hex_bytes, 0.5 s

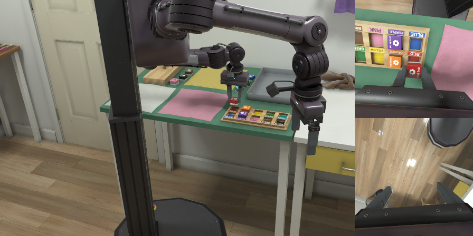R 288 597 920, 0 100 0, -7 0 100, 110. L 187 800 1565, 0 100 0, -92 0 39, 32. Base. Camera 862, -3 49 87, 100 7 0

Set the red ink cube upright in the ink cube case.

80080080080080080000083A7FF8917FF7FE818BFF800800800
